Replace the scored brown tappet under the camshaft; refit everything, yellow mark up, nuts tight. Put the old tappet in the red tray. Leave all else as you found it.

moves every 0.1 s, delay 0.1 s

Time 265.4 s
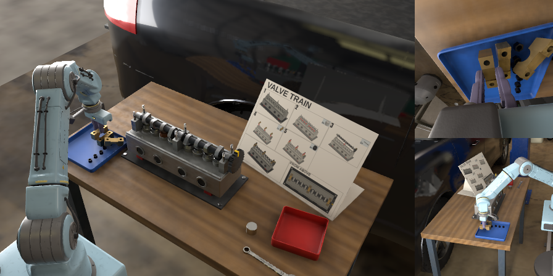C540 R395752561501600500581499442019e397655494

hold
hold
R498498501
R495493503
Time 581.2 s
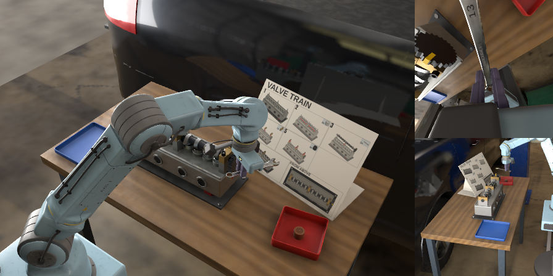C540 R520709469495600500548503412012e467628415

R463495561500472501500e500506531
R463496562500472501500e500508534
R462495561499472501500e499510537
R462495561499472501500
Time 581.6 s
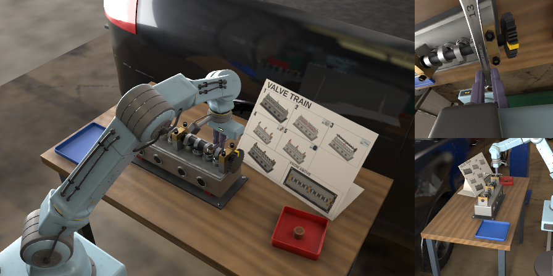C540 R505707495494600497580503440012e467631428

R461495560500472501500
R462495557500472501500
R461497557499471501500
R463502552499471501500
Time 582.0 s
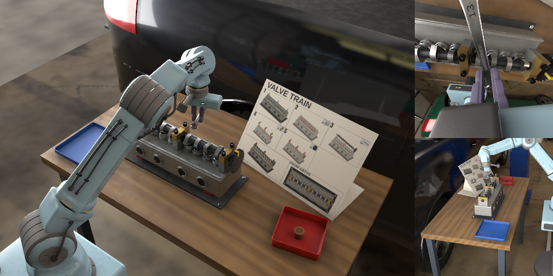C540 R486705524495600492599504485012e464639452

R472514535499475501500e496519530
R485523515500482500500e504515513
R496518503500491500500e505508503
R499507500500497500500e502502500
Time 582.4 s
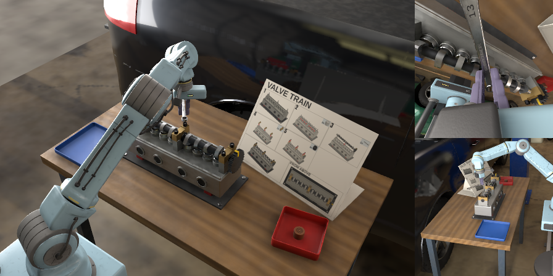C540 R478712534496599490599505512012e463645460

Re500499499
hold
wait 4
R501500501501501501500
R502501501502501501500
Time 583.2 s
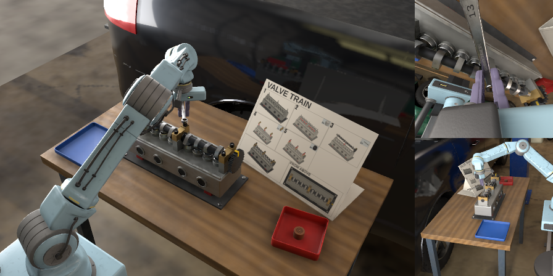C540 R478712534496599490599505513012e464645460

R502502501
R500503500
R499502499
R499501497
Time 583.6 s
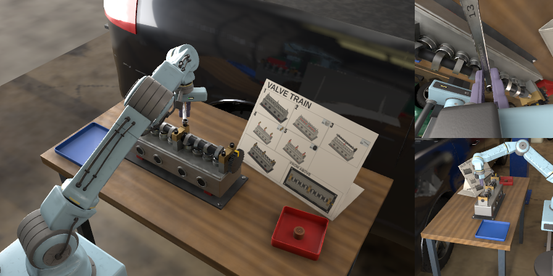C540 R478713534496600492599505512012e465646460

R500500498504500498500
R500500499507500497500
R500502499507500498500
R500505500504500499500
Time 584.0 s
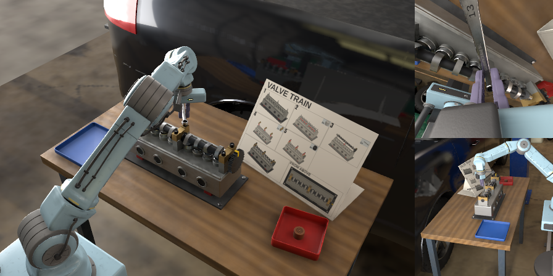C540 R478713534498600497599502513012e465643457

hold
R500500500501500499500
hold
hold
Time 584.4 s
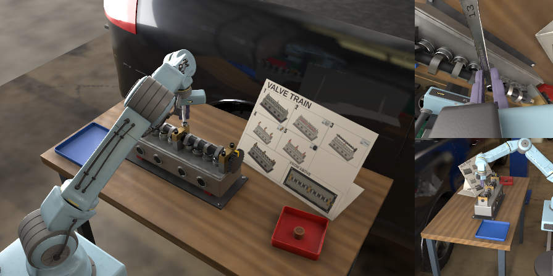C540 R478715534500600501599500513012e466643455

R505500501500516500500
R511500502500532500500
R512500500500537500500
R513500499500537500500
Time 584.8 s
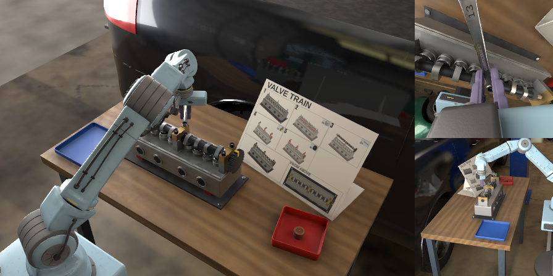C540 R480715534500600502600500491012e465643456

R514500496500536500500e500500500
R515500493500536500500e501499498
R515500490500535500500e499497497
R514500488499534499500e498495496
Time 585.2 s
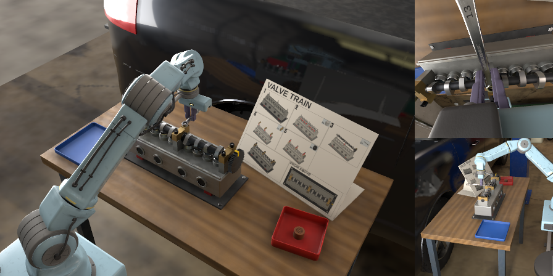C540 R484715534500600502582501443012e464642456

R513500485499533499500
R512500482499532499500
R511500480499531500500
R509500478498529500500
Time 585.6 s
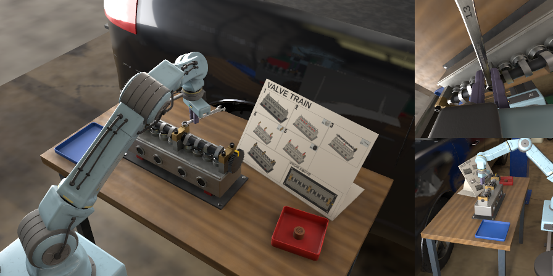C540 R488715531500600503549502413012e463640455

R506500477497527500500
R505500476496525500500
R503500476496521500500
R501500477496517500500
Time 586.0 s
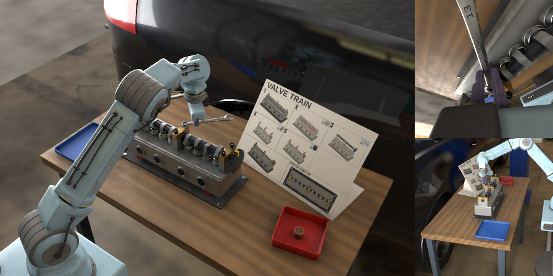C540 R490715528501600504514504401012e461637453

R501500478496511501500
R500500480495506501500
hold
hold
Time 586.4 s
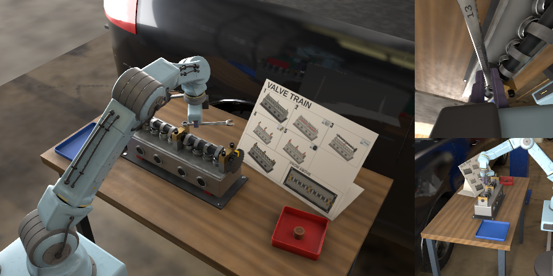C540 R490715527502600505500505400012e460635452

R500500491495496500500
R499500501495489500500
R499500502496490500500
R500500501
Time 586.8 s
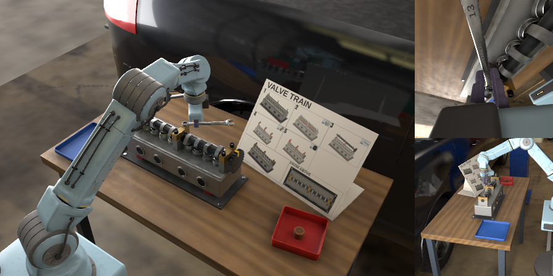C540 R490715527501600501509501400012e461638454

hold
hold
hold
R500495500e502500498
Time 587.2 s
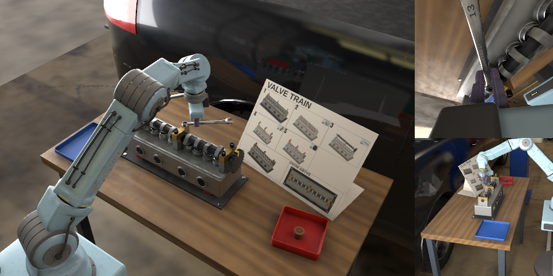C540 R490715527501600501511501401012e460638455

R500491500
R500489499
R500489499500502500500
R500489495500513501500
